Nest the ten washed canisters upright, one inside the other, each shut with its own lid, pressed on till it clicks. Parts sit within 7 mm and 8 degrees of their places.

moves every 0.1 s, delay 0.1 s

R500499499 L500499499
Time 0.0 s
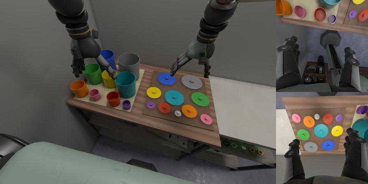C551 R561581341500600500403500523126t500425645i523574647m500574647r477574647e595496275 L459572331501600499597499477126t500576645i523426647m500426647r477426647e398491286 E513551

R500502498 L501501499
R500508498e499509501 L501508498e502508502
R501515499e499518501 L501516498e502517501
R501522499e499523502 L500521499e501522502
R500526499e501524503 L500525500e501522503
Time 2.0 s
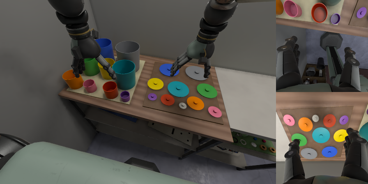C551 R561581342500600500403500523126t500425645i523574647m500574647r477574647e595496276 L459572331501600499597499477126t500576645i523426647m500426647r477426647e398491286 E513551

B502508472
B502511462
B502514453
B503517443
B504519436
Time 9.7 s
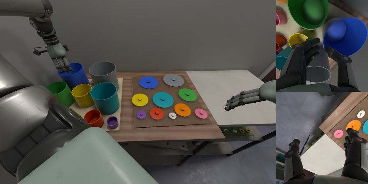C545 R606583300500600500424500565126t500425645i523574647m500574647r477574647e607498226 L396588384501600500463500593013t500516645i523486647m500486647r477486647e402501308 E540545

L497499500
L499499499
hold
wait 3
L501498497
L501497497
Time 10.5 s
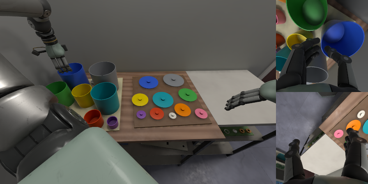C545 R606583300500600500424500565126t500425645i523574647m500574647r477574647e607498226 L395588384501600501460499592013t500516645i523486647m500486647r477486647e402501308 E540545

hold
hold
hold
L501502498
L502505498
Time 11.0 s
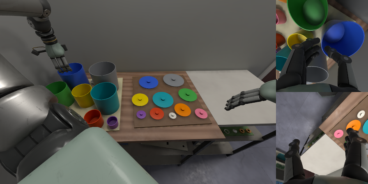C545 R606583300500600500424500565126t500425645i523574647m500574647r477574647e607498226 L395587384500600501461499592013t500516645i523486647m500486647r477486647e402501308 E540545

L502510498
L502515499
L501516499
L501515498
L500512498
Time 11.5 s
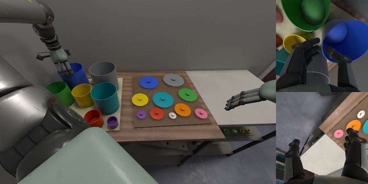C545 R606583300500600499424500565126t500425645i523574647m500574647r477574647e607498226 L396595384501600501460500592013t500516645i523486647m500486647r477486647e400504308 E540545

L500509498t500499500i500502500m500502500r500502500
L501506498t500495500i500506500m500506500r500506500
L500503498
L500501499i500506500m500506500r500506500
Lt500495500i500506500m500506500r500506500
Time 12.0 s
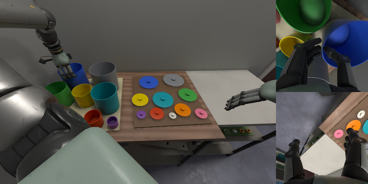C545 R606583300500600500424500565126t500425645i523574647m500574647r477574647e607498226 L396599384501600501460499592004t500512645i523490647m500490647r477490647e398507309 E540545

Lt500495500
Lm500501499
Lt500496498i500503498m500504498r500503498
Lt500487493i500507496m500509495r500507496
Lt500479488i500511494m500514494r500511494
Lt500478486i500512494m500515493r500511494
L500498498t500478487r500511495
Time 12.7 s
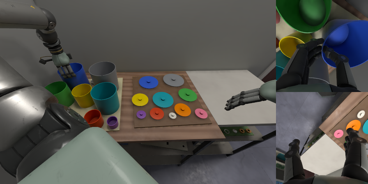C545 R606583300500600499424501565126t500425645i523574647m500574647r477574647e607498226 L396599384501600501460500592000t500508644i523497646m500494647r477497645e398507309 E540545

L500497498i500511495
L500496498t500479488m500515493
L498496499
L496495499
L493496499
L490497499
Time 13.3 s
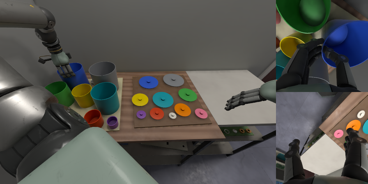C545 R606583300500600500424500565126t500425645i523574647m500574647r477574647e607498226 L395598384501600501460500592000t500508644i523497646m500494646r477497646e399506309 E540545

L488498499
L488499500500499501500
L488499500
L490499499
L492500499
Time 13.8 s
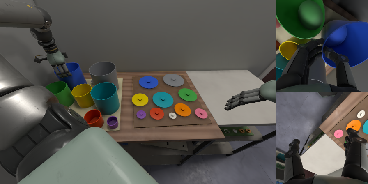C545 R606583300500600500424500565126t500425645i523574647m500574647r477574647e607498226 L389598384500600500460500592000t500508644i523498646m500494646r477497646e399507310 E540545

L495502499t500484491i500507497m500511495r500509496
L498502499t500494498i500502499m500504499r500503499
L499501499t500501500i500499500m500499500r500499500
L500500499
Li500499500
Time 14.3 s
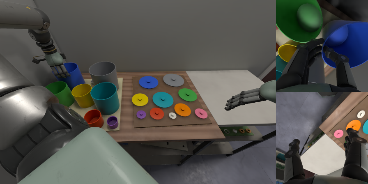C545 R606583300500600500424500565126t500425645i523574647m500574647r477574647e607498226 L387599385500600501460500592000t500509645i523497646m500493647r477496646e399507310 E540545

Lt500501500m500499500r500499500
Lt500503500i500497500m500497500r500497500
Lt500507500i500491500m500493500r500491500
Lt500507500
Lt500505500i500493501
Lt500501500
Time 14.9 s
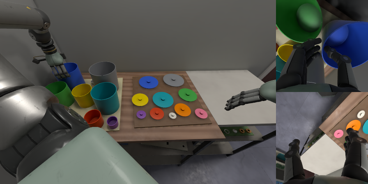C545 R606583300500600500424500565126t500425645i523574647m500574647r477574647e607498226 L387599385500600501460499592012t500516645i523489646m500486647r477488646e399507310 E540545

Li500498500
L500496498
L500493498i500499500
L500488498
L500483498
L501481498
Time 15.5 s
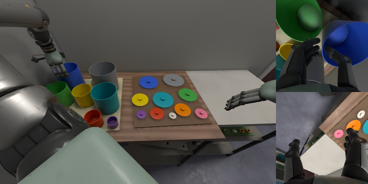C545 R606583300500600499424501565126t500425645i523574647m500574647r477574647e607498226 L387597385500600501460499592013t500516645i523486646m500485647r477486646e399506310 E540545

L501481499
L500486499
L500492498
L500496498
hold
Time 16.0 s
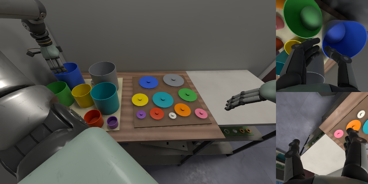C545 R606583300500600500424500565126t500425645i523574647m500574647r477574647e607498226 L387589385500600501460499592013t500516645i523486647m500485647r477486646e402502309 E540545

hold
L500498499500498500500
L501498500500496500500
L503498501500493500500
L503498502500490500500
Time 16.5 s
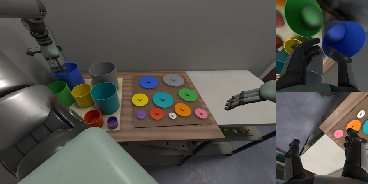C545 R606583300500600500424500565126t500425645i523574647m500574647r477574647e607498226 L387589385500600500456500590013t500516645i523486647m500485647r477486646e402502310 E540545

L504498503500486500500
L505498504500483500500e503501506
L505497504501482500500e506498506
L505496504501482500500
L506496504500481500500
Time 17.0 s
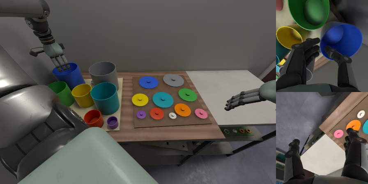C545 R606583300500600499424500565126t500425645i523574647m500574647r477574647e607498226 L390588388500600501432499573013t500516645i523486647m500485647r477486646e404503312 E540545

L506497505500481500500e505501509
L505498505500481500500e507498508
L505497505500481500500e506500507
L505498504500481500500e505502507
L506498504500481500500e507500507
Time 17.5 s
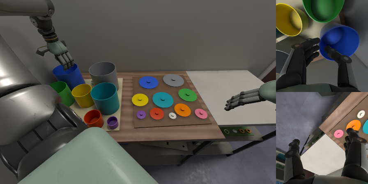C545 R606583300500600500424500565126t500425645i523574647m500574647r477574647e607498226 L393587391500600500408500540013t500516645i523486647m500485647r477486646e406503316 E540545

L506498505501481500500e506501507
L505498504501482500500e504503507
L505499504500481500500e506501507
L505499504500481500500e507500508
L505499504500481500500
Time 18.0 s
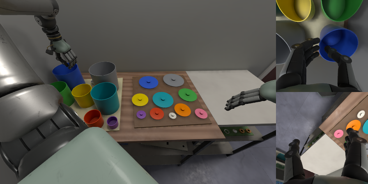C545 R606583300500600500424501565126t500425645i523574647m500574647r477574647e607498226 L396587394499600500400499509013t500516645i523486647m500485647r477486646e409503318 E540545

L506499505500481500500
L505499505500482500500e507501507
L505499504501481500500e507499506
L506498504501481500500
L506498504500481500500
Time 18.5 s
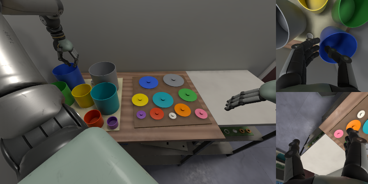C545 R606583300500600499424501565126t500425645i523574647m500574647r477574647e607498226 L398587398499600500404499473013t500516645i523486647m500485647r477486646e411504321 E540545

L505499504500481500500e509501509
L505500505500481500500e508500507
L506498505500482500500e506504508
L506498504500482500500e506504507
L505500504501481500500e507501506
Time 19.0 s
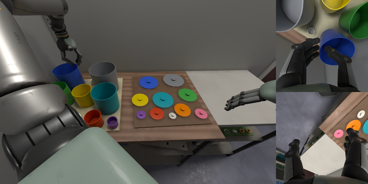C545 R606583300500600500424500565126t500425645i523574647m500574647r477574647e607498226 L401587401499600500420499441013t500516645i523486647m500485647r477486646e414505325 E540545

L505499504501481500500
L505500504500481500500
L505501504500481500500
L506501505500481500500e509502508
L506501504500481500500
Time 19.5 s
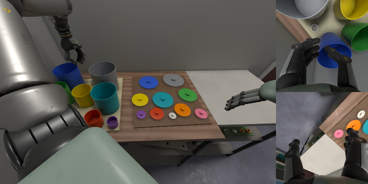C545 R606583300500600500424500565126t500425645i523574647m500574647r477574647e607498226 L404588404499600500447499415013t500516645i523486647m500485647r477486646e416507328 E540545

L506501504500482500500
L505502504501481500500e506505508
L505502504501481500500e506503507
L505502504500481500500e507505508
L505503504500481500500
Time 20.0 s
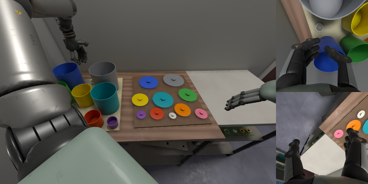C545 R606583300500600500424501565126t500425645i523574647m500574647r477574647e607498226 L407590408499600499484499401013t500516645i523486647m500485647r477486646e420509332 E540545

L506503505501482500500
L506504505501481500500e506505507
L505505504500481500500e508504507
L505506503500482500500
L505506504501483500500
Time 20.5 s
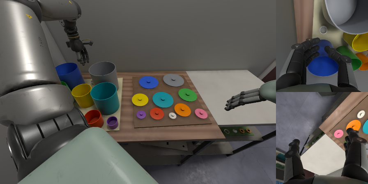C545 R606583300500600500424500565126t500425645i523574647m500574647r477574647e607498226 L410592411500600499516499401013t500516645i523486647m500485647r477486646e422511335 E540545

L504507504501485500500
L503506502500488500500
L503504500500492500500
L502501500500495500500
hold
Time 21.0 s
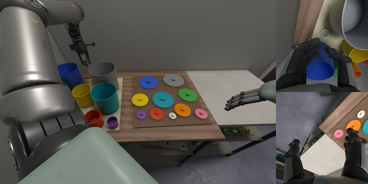C545 R606583300500600499424501565126t500425645i523574647m500574647r477574647e607498225 L412596413500600499539499408013t500516645i523486647m500485647r477486646e423515337 E540545

hold
L500499498
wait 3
L501503498
L501508499
L501517499
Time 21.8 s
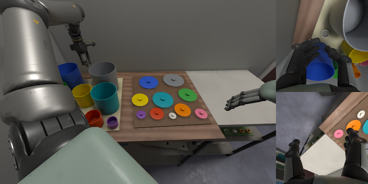C545 R606583300500600500424500565126t500425645i523574647m500574647r477574647e607498226 L412597414500600499539499408013t500516645i523486647m500485647r477486646e423515338 E540545

L501526500
L501533500
L501535499
L501533498
L500527498
